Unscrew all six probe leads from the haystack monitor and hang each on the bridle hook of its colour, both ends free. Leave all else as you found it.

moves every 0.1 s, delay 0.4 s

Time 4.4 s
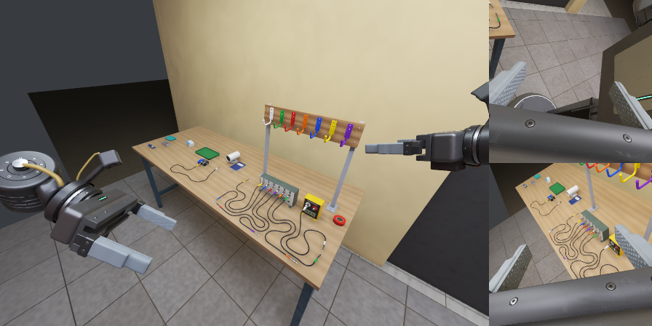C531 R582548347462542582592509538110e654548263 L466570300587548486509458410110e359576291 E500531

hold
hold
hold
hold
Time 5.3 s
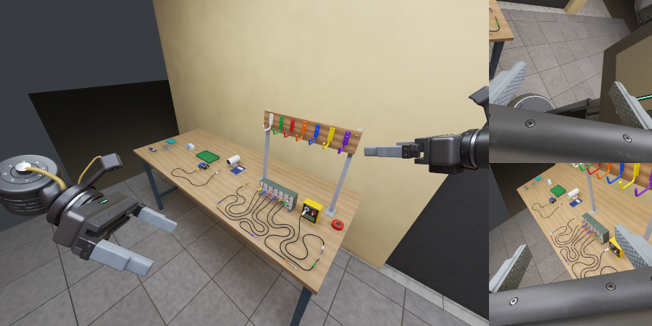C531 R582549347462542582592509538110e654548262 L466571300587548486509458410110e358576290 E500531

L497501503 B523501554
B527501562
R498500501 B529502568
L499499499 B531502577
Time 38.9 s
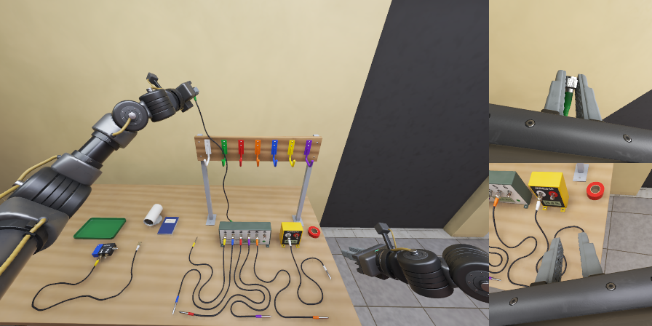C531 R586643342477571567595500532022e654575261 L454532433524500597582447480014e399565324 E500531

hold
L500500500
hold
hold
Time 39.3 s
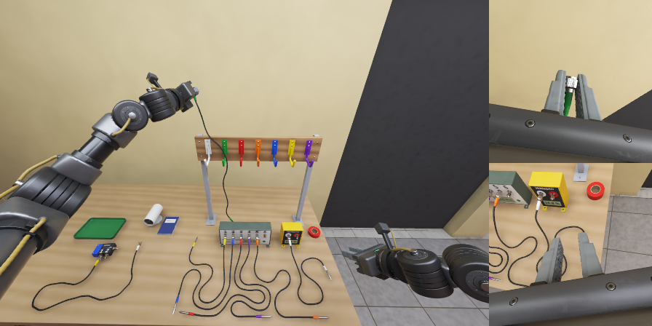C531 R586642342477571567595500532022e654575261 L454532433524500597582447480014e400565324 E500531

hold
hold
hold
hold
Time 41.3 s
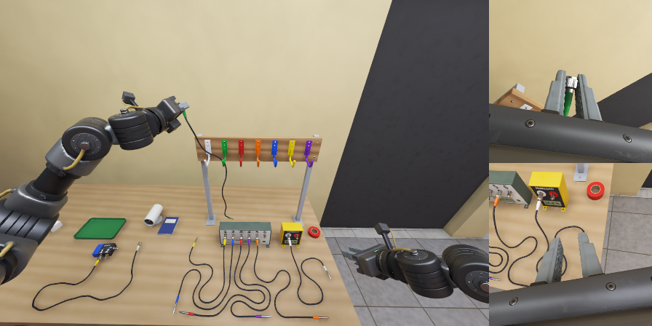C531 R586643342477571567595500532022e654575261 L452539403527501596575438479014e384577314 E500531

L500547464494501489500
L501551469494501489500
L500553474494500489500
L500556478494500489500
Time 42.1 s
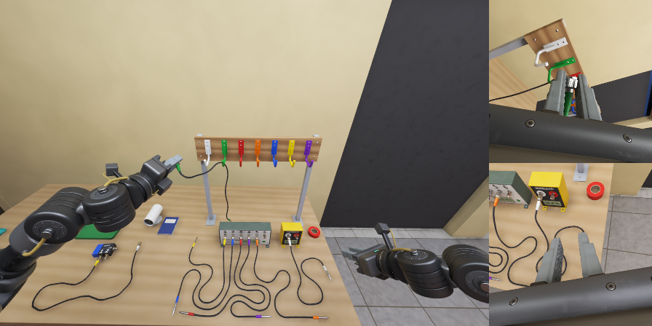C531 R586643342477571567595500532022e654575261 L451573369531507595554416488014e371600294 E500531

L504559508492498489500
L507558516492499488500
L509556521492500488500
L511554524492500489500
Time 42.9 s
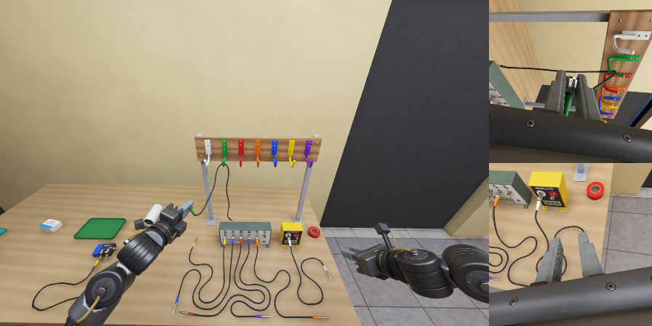C531 R586643342477571567595500532022e654575261 L453618371533516593526404508014e393640263 E500531

L515538529492500491500
L515535531492499492500
L516533532492499492500
L516530533492499492500
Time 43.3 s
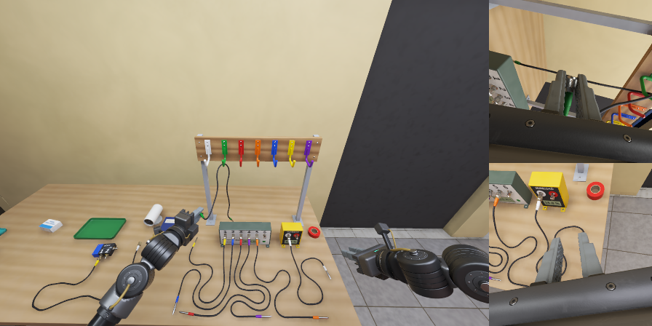C531 R586643342477571567595500532022e654575261 L458637382534522592512403519014e402644265 E500531

L516527532492499493500
L511517522
L505506510
hold
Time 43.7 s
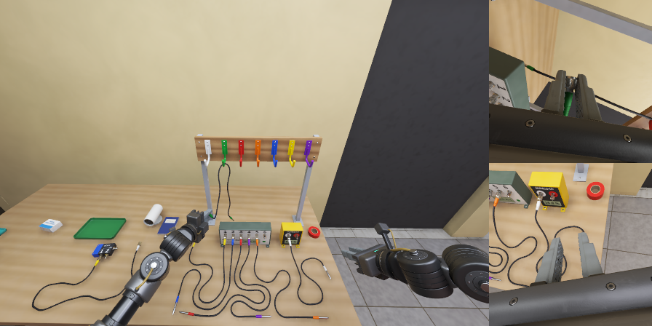C531 R586643342477571567595500532022e654575261 L464651394536527589501404529014e411644273 E500531

hold
L499499500
hold
hold
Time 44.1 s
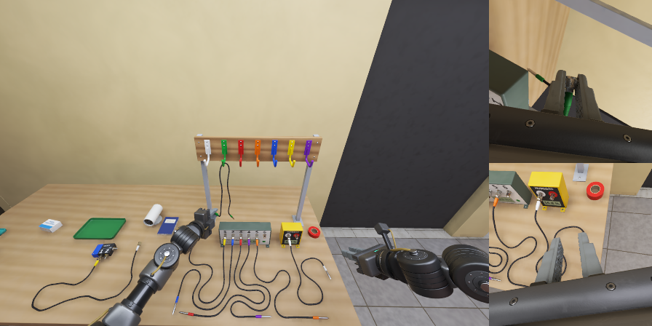C531 R586643342477571567595500532022e654575261 L468657401536531588496406534014e418641280 E500531

hold
L500499500500500499500
L500499500500500499540
L500500500500500500540
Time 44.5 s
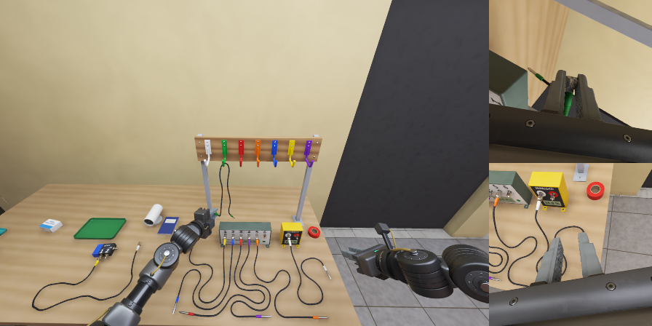C531 R586643342477571567595500532022e654575261 L468657401536531588496406534014e418641281 E500531

L500500500500500500540
L500500500500500500540
L500500500500500500533
hold
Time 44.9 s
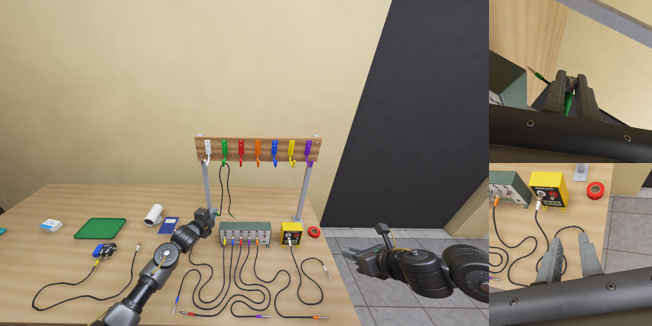C531 R586643342477571567595500532022e654575261 L468657401537530588495406534021e418641281 E500531

hold
hold
L494497494500502502500
L481492480499505508500
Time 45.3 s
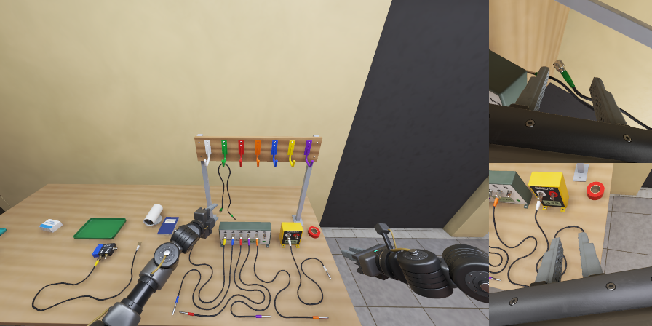C531 R586643342477571567595500532022e654575261 L468657401536531588495406535062e418641281 E500531

L472489467498508515500
L475489464498509518500
L484491468498510519500
L495495474498510519500
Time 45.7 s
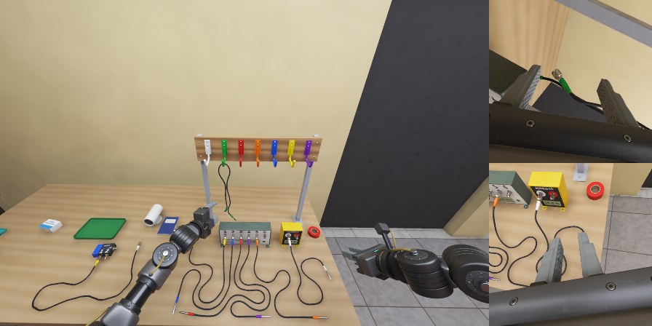C531 R586643342477571567595500532022e654575261 L467656400537531587498406535075e417641281 E500531

L503498479498510519500
L509501483499511519500
L511502485499511519460
L512503485499510519460
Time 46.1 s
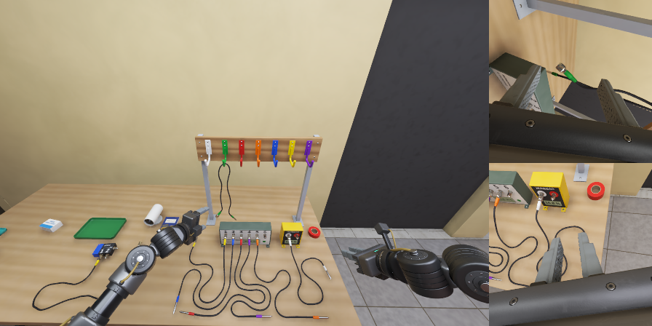C531 R586643342477571567595500532022e654575262 L459652387538542582524410536075e402639276 E500531

L513504486499510519460
L515505487498510518462
L516506488498510518500
L517507489498510519500
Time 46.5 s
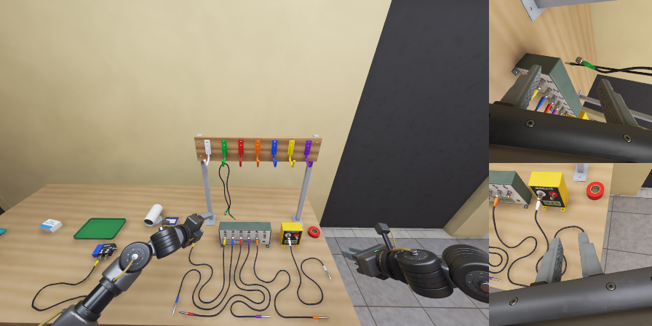C531 R586643342477571567595500532022e654575261 L461653380537553576551420531067e396635278 E500531

L518508490498510519500
L520509491498510519500
L523510492498510519500
L525512495498509519500e531498520
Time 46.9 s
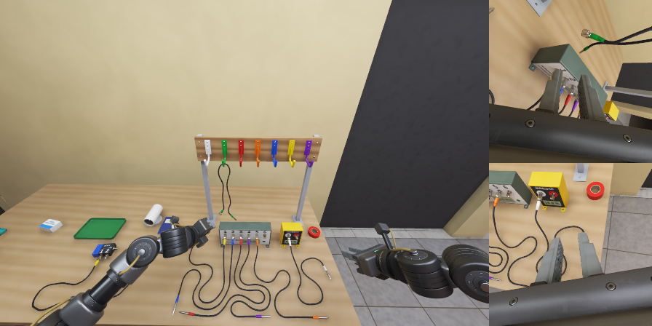C531 R586643342477571567595500532022e654575261 L467655375532563571573436524022e397632283 E500531

L529513497497509519500
L532515498497509519500
L534516500497510519500
L537519502497509519500
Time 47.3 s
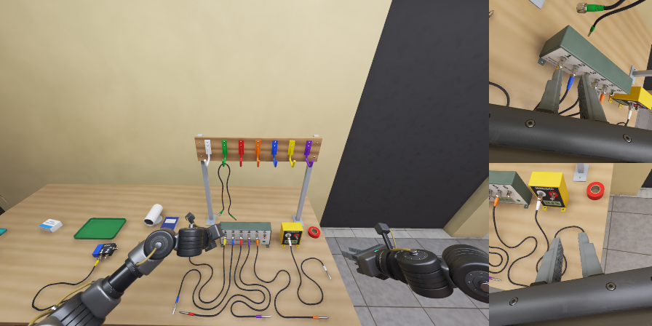C531 R586643342477571567595500532022e654575261 L475658372524572566590458514022e403630291 E500531

L534516503497508516500
L521509502499504510500
hold
hold
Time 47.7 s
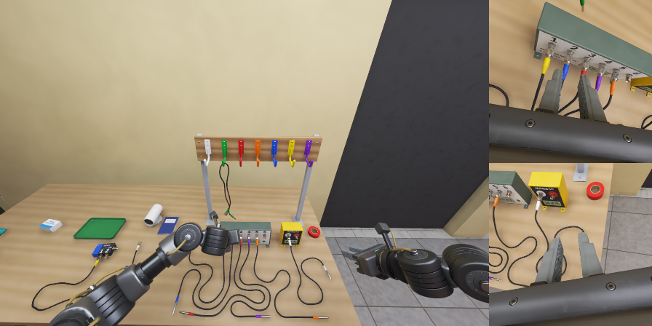C531 R586643342477571567595500532022e654575261 L488664371512579561598483503022e417628299 E500531

hold
L499500500
hold
hold
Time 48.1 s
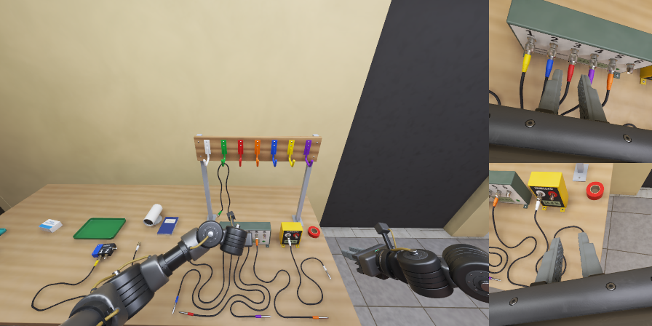C531 R586643342477571567595500532022e653575261 L495668372505580559600495498022e428624304 E500531

L500500500
hold
hold
hold
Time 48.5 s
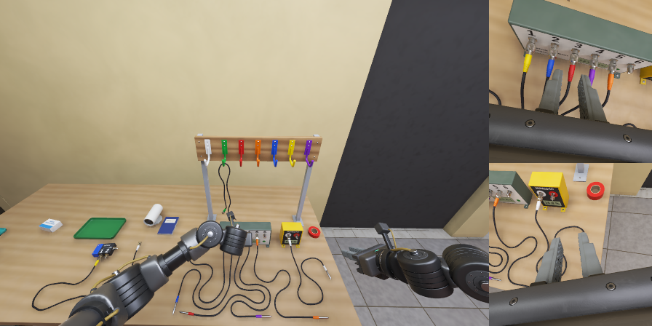C531 R586643342477571567595500532022e654575261 L495668372505580559600495498022e428624304 E500531

hold
hold
hold
hold
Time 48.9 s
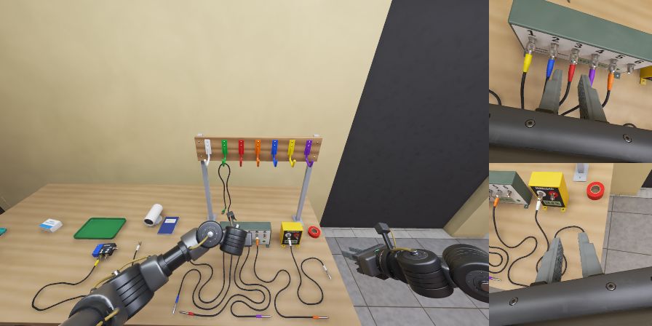C531 R586642342477571567595500532022e654575261 L495668372505580559600495498022e428624305 E500531

hold
hold
hold
hold
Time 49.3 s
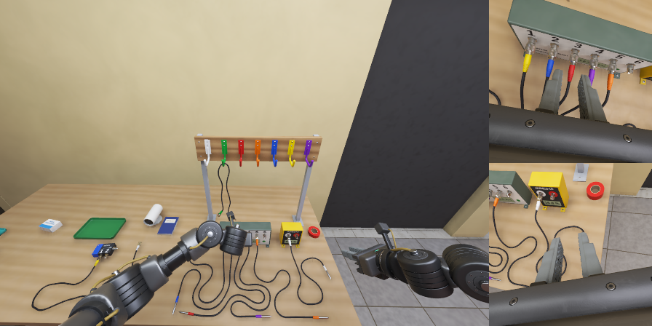C531 R586643342477571567595500532022e654575261 L495668372505580559600495498022e428624305 E500531

L502509506499501506500
L504517513500501511500
L504521517500500510500
L502520515500499506500
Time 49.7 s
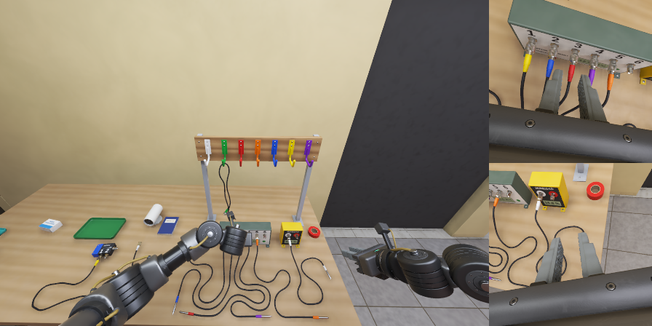C531 R586643342477571567595500532022e654575261 L495668372505580559600495498022e428624305 E500531

L500517513500500502500
L499515511
L498513510
L498513509
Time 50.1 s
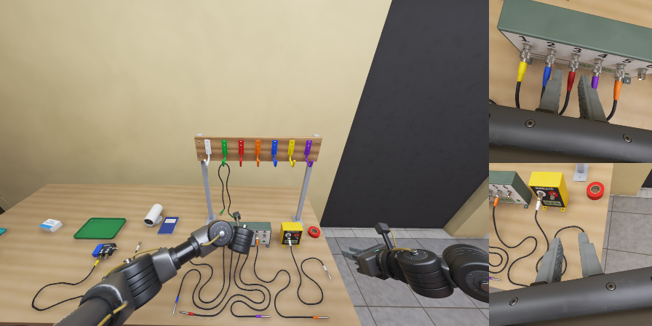C531 R586643342477571567595500532022e654575261 L496674377497581559600506498022e433620309 E500531

L499508506
hold
hold
hold
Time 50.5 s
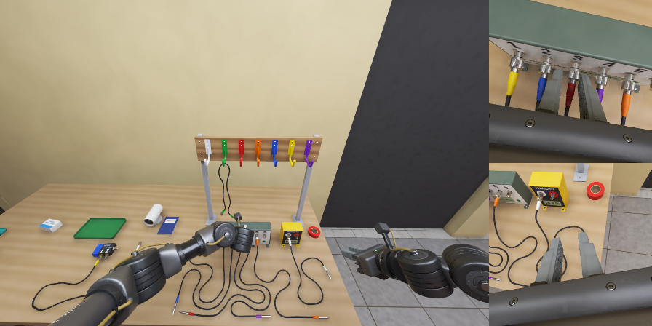C531 R586642342477571567595500532022e654575261 L496680381496581559600507498022e436617311 E500531

L499500500500500500478
hold
L500500500
hold
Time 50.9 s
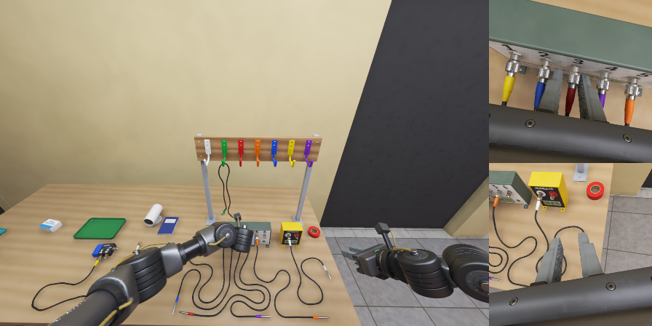C531 R586643342477571567595500532022e654575261 L496682382496581559600507498022e437616311 E500531

hold
hold
hold
hold
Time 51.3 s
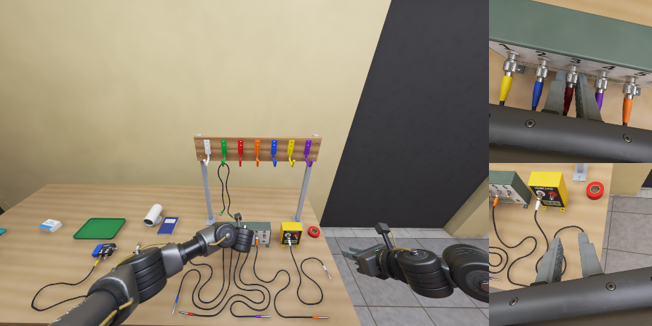C531 R586643342477571567595500532022e653575261 L496682382496581559600507497014e436616311 E500531

hold
hold
hold
L497500500500499499500
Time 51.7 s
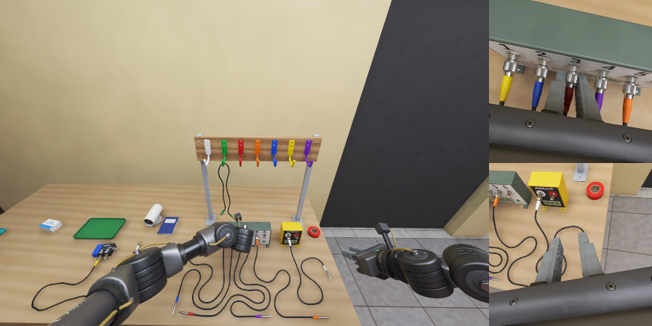C531 R586643342477571567595500532022e654575261 L496682382496581559600507497014e437616311 E500531

L498500500500499493500
L499500500500499485500
L499500500500500480500
L499500500500500479500
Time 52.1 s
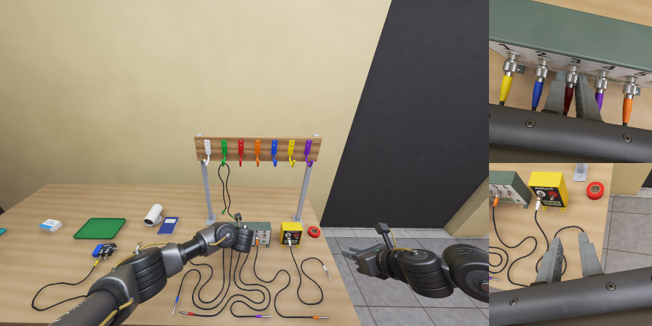C531 R586643342477571567595500532022e654575261 L496682382496581559600506497014e437616311 E500531

L499500500500499479500
L498500500499499481510
L498500500499499488504
L497500500500499495500
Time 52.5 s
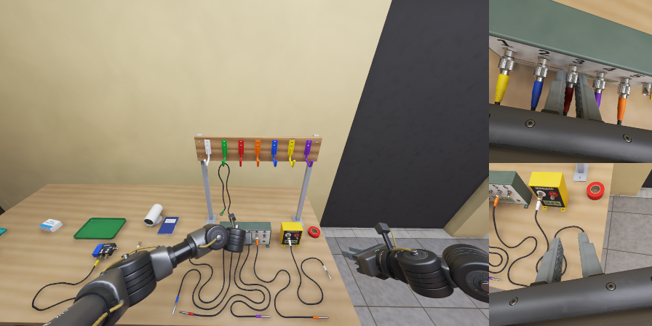C531 R586643342477571567595500532022e654575261 L497682382513580559599487497014e430618310 E500531

hold
L499499500500500501500
L498497500500500507500
L497494500500500512500
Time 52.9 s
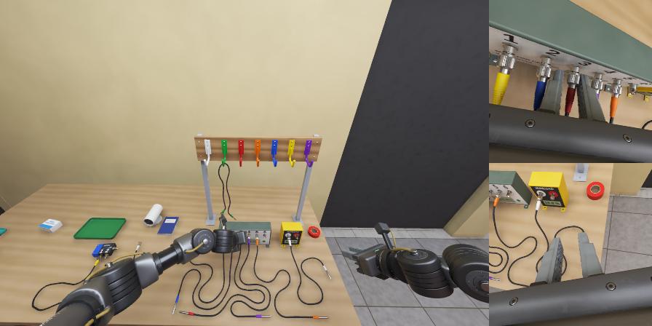C531 R586643342477571567595500532022e654575261 L497682382529576558594466497018e422621307 E500531

L500492500500500513500
L504494501500499510500
L507504501500500506500
R500500500 L505515501
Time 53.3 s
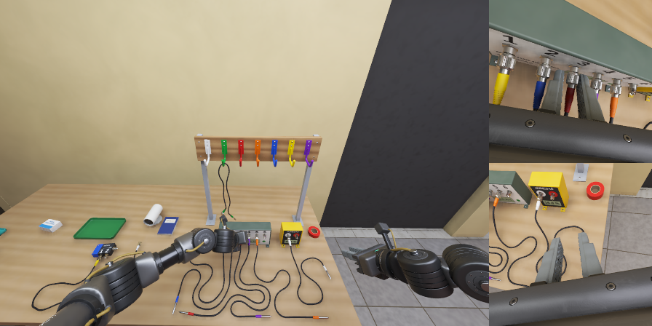C531 R586643342477571567595500532022e654575261 L497681382525577558596471497018e422621307 E500531

L506521500
L505522500
R501500500 L498516499
L491507499
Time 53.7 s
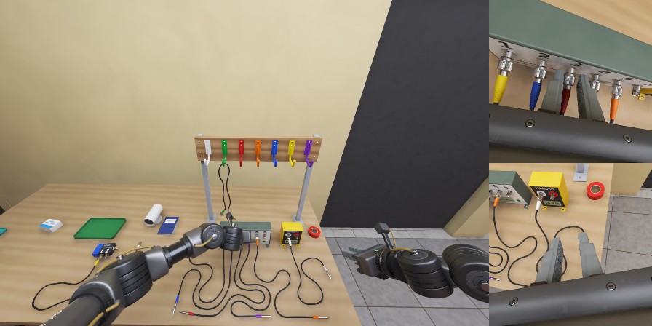C531 R586642342477571567595500532022e654575261 L498681383515580559598483498019e428618310 E500531

R500500500 L487495500
L490484500
L491477501
L491474503e490497501
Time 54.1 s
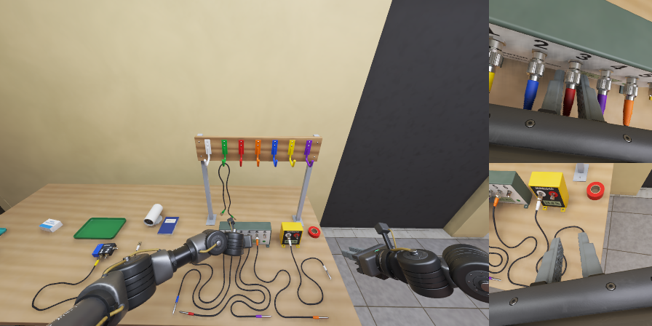C531 R586643342477571567595500532022e654575261 L498688382516580558598483497018e430619309 E500531

L497482502
R497499500 L504493501
L508505501
R500500500 L509515501
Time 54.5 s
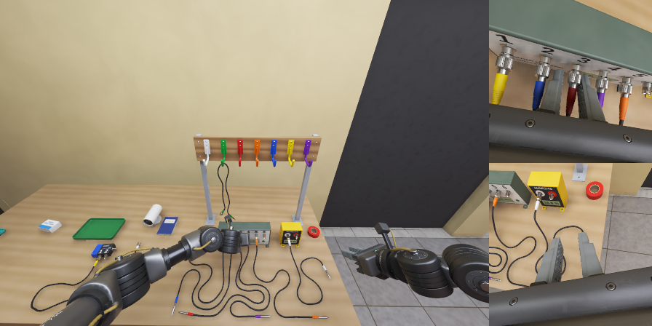C531 R586643342477571567595500532022e653575261 L496682382516580558598482496019e426619309 E500531

L507521500
L504521500
R501500500 L498516499
R501500500 L491508499
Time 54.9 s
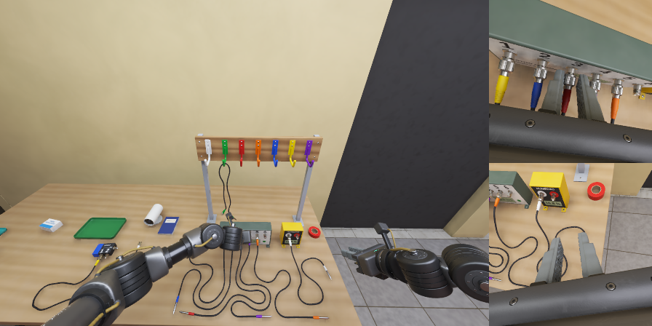C531 R586643342477571567595500532022e654575261 L498681382516580558598482497018e428619309 E500531

L488495500
L491484500
R498499500 L490477502
L490474503
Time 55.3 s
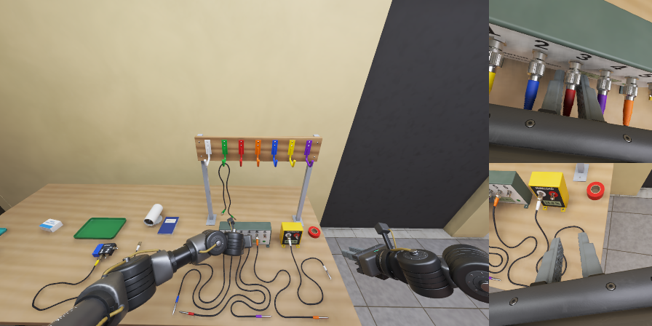C531 R586643342477571567595500532022e654575261 L498688383516580559598483498018e430620309 E500531

L498483502
L504492501
L507504501
L509515500
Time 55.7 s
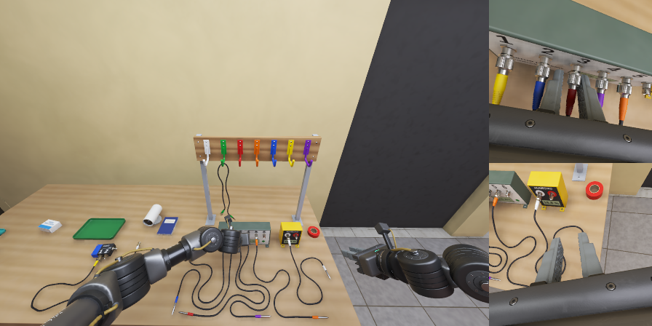C531 R586643342477571567595500532022e653575261 L495682382516580558598482497020e426619309 E500531

L507521500
L505521500
R501500499 L498515499
L491507499
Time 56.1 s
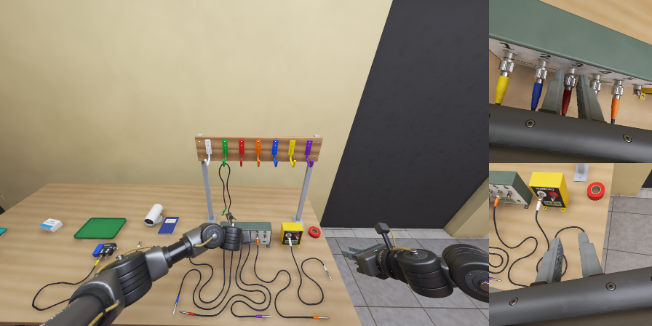C531 R586643342478571567595500532022e654575261 L498681383516580558598482497018e428618310 E500531

L488495500
L491484500
R498499500 L490476502
L490474503
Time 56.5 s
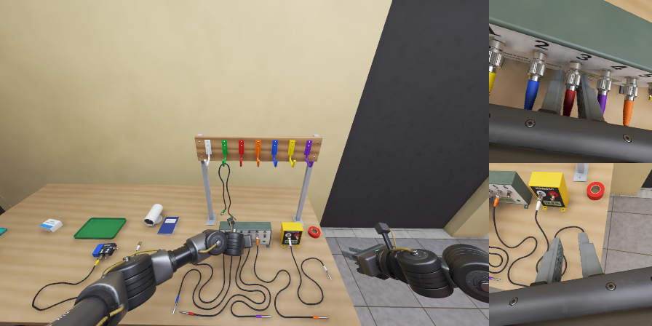C531 R586643342477571567595500532022e654575261 L498688382516580559598483497018e430620309 E500531

L498484502
R498500501 L504492501
L506496501
R500500500 L505498500
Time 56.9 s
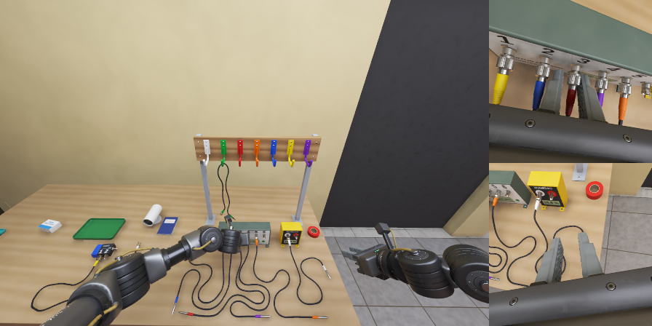C531 R586643342477571567595500532022e653575261 L495682382516580558598482496020e426619309 E500531

L503499500
hold
R501500499
L503499500
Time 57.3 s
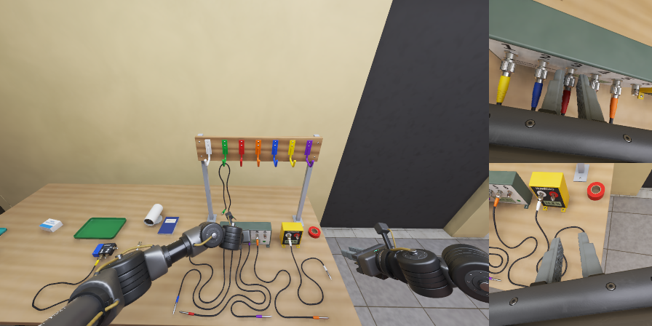C531 R586643342477571567595500532022e654575261 L498679382516580558598482497018e427618310 E500531

hold
L504504500
L505512500
L506520500
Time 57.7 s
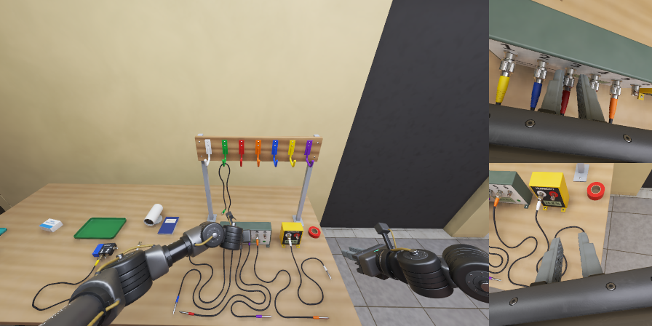C531 R586643342478571567595500532022e654575261 L498679382515580558598483498018e428618310 E500531

R500500501 L506523500
L502519500
L494512499
L489501499
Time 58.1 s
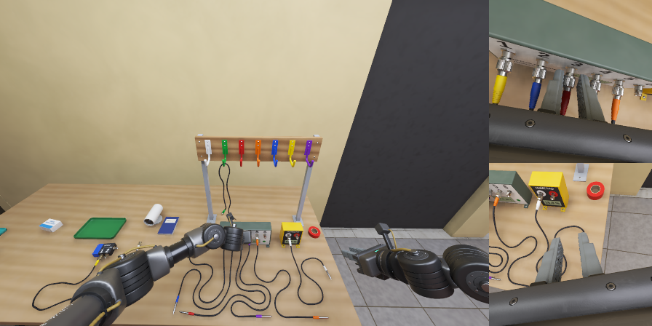C531 R586643342478571567595500532022e654575261 L498682383515580559599483498019e429618310 E500531

L489489500
L490480501
L490474503
R498499500 L493479502
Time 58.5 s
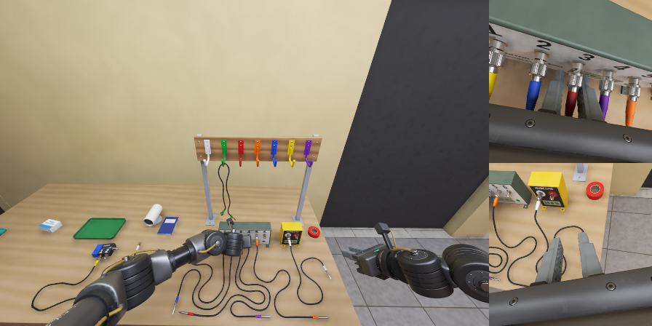C531 R586643342477571567595500532022e654575261 L497688382516580558598483497019e429619309 E500531

L501488502
L506499501
L509511501
R501500499 L508519500
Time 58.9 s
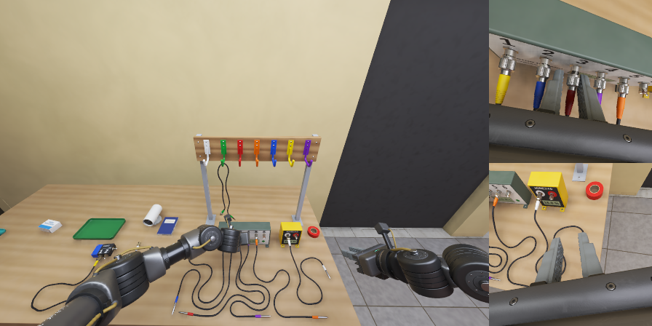C531 R586643342477571567595500532022e653575261 L495681382516579558598482497019e425618310 E500531

L506522500
R501500499 L502518499
L494512499
L489501500
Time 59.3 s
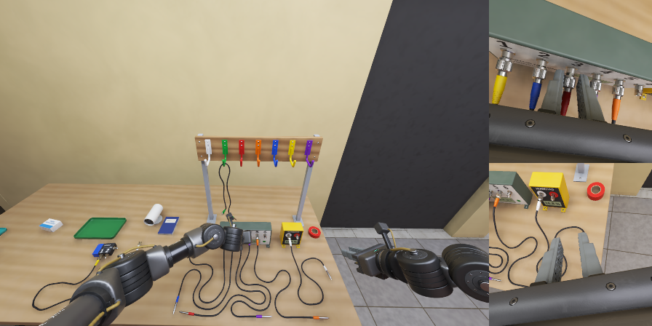C531 R586643342477571567595500532022e654575261 L498682383516580558598483498019e428618310 E500531

L489489500e487501498
R498499500 L489480501
R498499500 L488475502
L494481502
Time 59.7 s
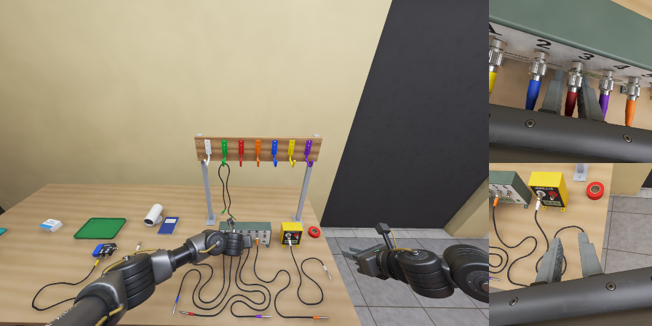C531 R586643342477571567595500532022e654575261 L497688382516580558598482497019e430619309 E500531

L503489501
L507500501
L509510500
L506519500
